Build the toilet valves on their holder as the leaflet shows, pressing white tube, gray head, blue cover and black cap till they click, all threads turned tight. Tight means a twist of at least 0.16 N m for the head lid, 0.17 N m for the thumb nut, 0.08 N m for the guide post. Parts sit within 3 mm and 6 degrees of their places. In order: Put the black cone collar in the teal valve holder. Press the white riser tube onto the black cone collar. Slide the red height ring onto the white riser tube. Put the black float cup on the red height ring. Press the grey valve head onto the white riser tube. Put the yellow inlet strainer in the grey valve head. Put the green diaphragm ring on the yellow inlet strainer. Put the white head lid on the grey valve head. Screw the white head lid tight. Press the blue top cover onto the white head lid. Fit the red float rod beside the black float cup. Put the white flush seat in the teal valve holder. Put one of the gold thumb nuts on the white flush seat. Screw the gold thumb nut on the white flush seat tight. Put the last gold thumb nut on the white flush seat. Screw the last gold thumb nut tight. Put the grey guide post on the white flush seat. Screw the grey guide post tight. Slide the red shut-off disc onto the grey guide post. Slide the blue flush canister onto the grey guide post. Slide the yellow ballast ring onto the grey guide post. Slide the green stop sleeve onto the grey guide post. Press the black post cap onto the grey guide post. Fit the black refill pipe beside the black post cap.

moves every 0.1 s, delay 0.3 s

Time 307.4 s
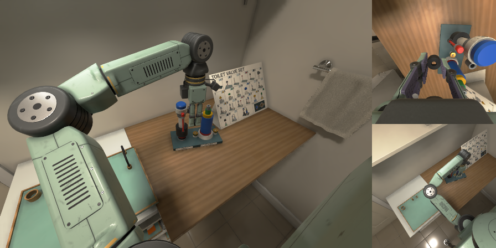C540 R508584362500600499477501597028e438544309

R523489538
R517496532
R509506520
R503513510
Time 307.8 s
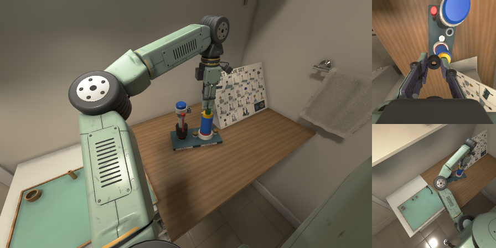C540 R520577379500600499477501597028e458542320

R499511503
hold
hold
R500500500
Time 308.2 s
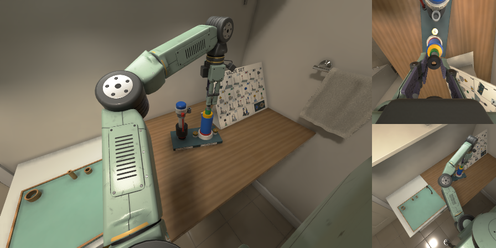C540 R523580384500600500477500597028e462544322

hold
R499503500
R499505500
R499507500
R500508500
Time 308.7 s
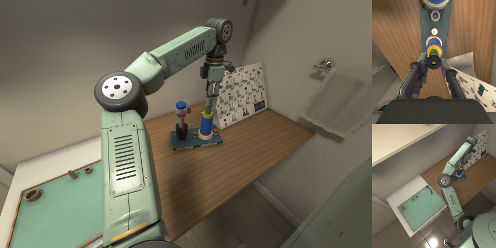C540 R522580384500600500477500597028e462544322

R500506500
hold
hold
hold
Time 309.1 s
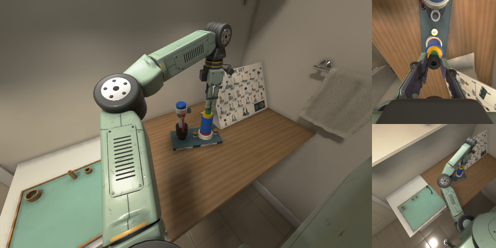C540 R522583384500600500477500597028e461546322

R500503500
R500506500
R500510500
R500512500
R500515500
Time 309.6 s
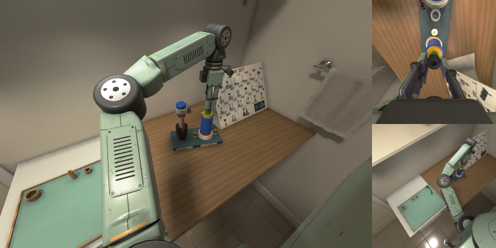C540 R522585384500600500477500597028e460546323

R500519500
R500519500
hold
hold
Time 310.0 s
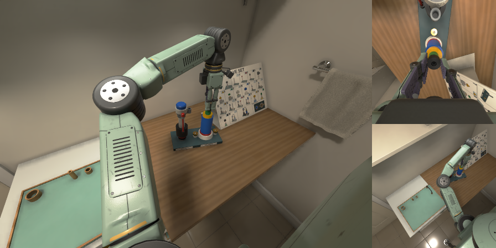C540 R522586385500600501477499597028e460547323

R500511500
R500504500
R500501500
R500499500
R500498500
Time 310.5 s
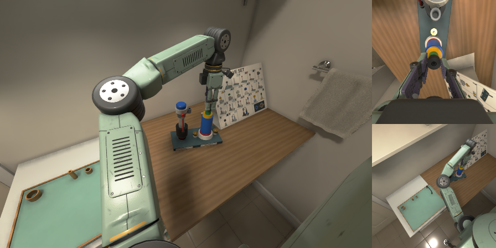C540 R522585385500600501477499597028e460547323

hold
hold
R500498500499500500513
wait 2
R500500500500500500500
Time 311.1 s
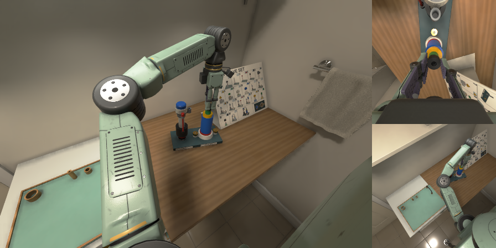C540 R522585384500600500477500597028e460546322

R500501500
hold
R499496499
R498488499
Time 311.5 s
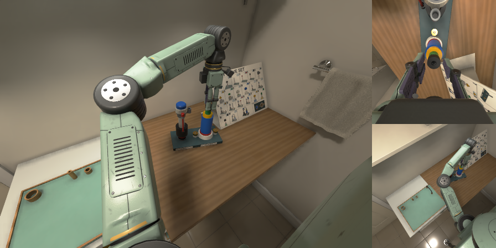C540 R522585384500600500477500597041e460546323

R491480496500502500500
R480476491500505500500
R467475487500509500500
R459477483500513500500
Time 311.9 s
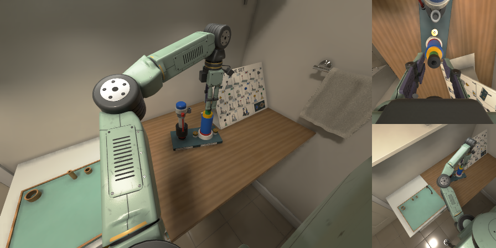C540 R522582384500600500477500597041e460544322

R454482481500516500500
R453487480500518500500
R451494480499520501500
R451501480499522501500
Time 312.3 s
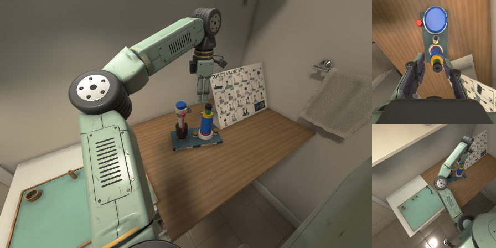C540 R507572378500600500492500600041e448541314

R452509480499523500500
R453516481499522500500
R455521482499522500500e466512471
R457524482500522500500e468512469
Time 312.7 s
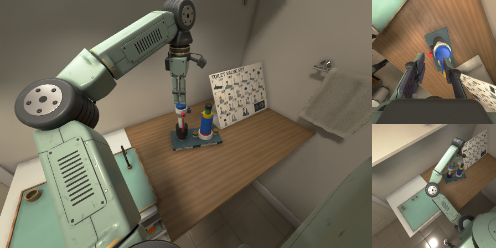C540 R487570369500600501522500598041e431544304

R458526481500521501500e471509466
R457528482500520500500e473510465
R457528482499519500500e475512465
R458529483499518500500e479508465
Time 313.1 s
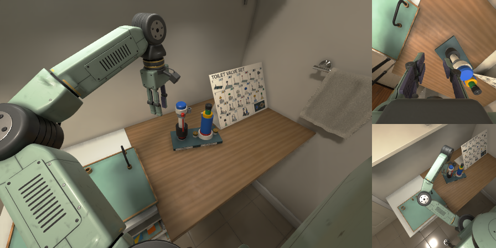C540 R469579362500600501552499586041e417550291

R459530483500517501500e481510465
R460530483500515501500e483514468
R462531484499513500500e486509467
R463532485499511500500e489507470
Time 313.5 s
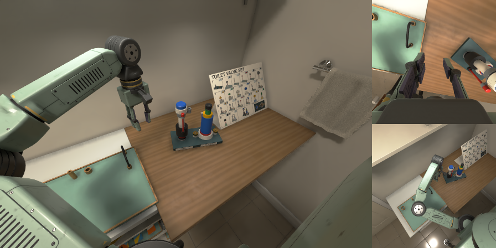C540 R451591354500600500573500569041e408554276

R472528488500508500500
R481524492500505500500
R490515496
R496506498
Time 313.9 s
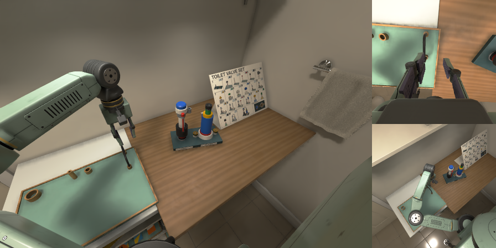C540 R435604348500600500584500555041e403559264

hold
hold
hold
R500506500500500500486
